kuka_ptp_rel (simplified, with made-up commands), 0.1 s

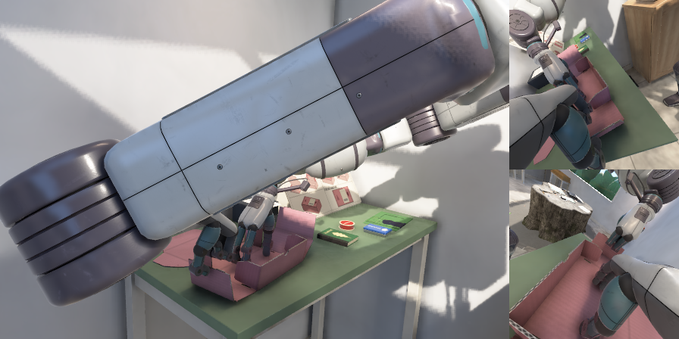R joints 69 34 -88 82 103 -53 -65, 623 -33 822, 0 0 -100, -17 98 0, 80, tips 22 7 153, 30 109 154, 6 106 153. L joints 55 47 -67 100 77 -62 -37, 575 149 853, -3 17 -99, -16 97 17, 5, tips 24 -26 133, 30 -52 80, 8 -50 80. Torso joints 565. Base. Camera -67 669 1267, 69 -69 -21, -70 -71 3

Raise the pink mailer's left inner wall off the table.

R: GRIP(82.6)
L: GRIP(3.6)
